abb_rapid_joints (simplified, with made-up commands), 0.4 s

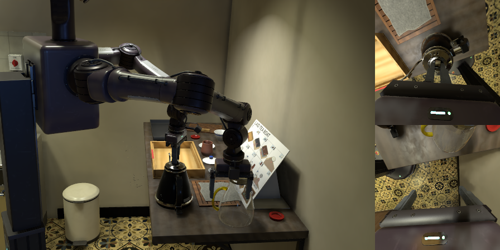R joints 99 62 -119 92 -68 3 -120, 477 -376 1052, 0 0 -100, 87 -50 0, 110. L joints 92 3 -113 79 -68 6 -66, 476 -27 1040, 0 0 -100, -80 -60 0, 13. Torso joints 928. Base. Camera -252 -1192 1640, 53 79 -31, 84 -54 6
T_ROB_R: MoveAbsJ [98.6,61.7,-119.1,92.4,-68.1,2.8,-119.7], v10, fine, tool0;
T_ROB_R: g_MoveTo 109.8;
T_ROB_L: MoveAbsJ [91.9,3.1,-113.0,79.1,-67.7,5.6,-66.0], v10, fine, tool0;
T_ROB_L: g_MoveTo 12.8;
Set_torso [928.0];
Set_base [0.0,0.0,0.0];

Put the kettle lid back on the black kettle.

T_ROB_R: MoveAbsJ [98.5,61.6,-119.1,92.2,-68.1,2.9,-119.8], v10, fine, tool0;
T_ROB_L: MoveAbsJ [90.6,2.6,-113.9,77.7,-66.6,5.0,-66.6], v30, fine, tool0;
T_ROB_L: g_MoveTo 0.0;
Set_base [0.0,0.1,0.0];
